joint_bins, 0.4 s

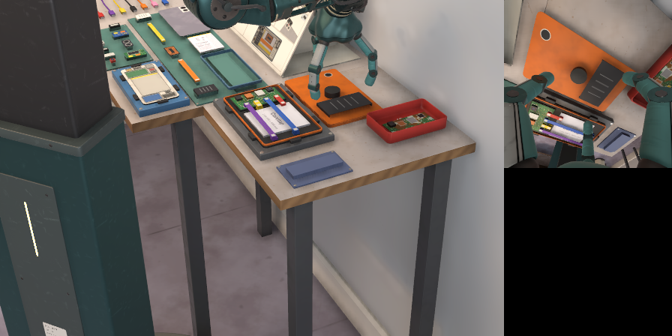R joints 40 26 68 40 -92 93, 467 -227 62, 0 0 -100, -65 -76 0, 117, tips 0 -66 152, 58 34 152, -57 33 152. Torso joints 770. Base. Camera -898 -745 836, 74 38 -56, 44 -90 -4

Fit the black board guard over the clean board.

125 136 106 128 141 121 201 128 128 128 128 128 128 128 128 128 128 128 128 128
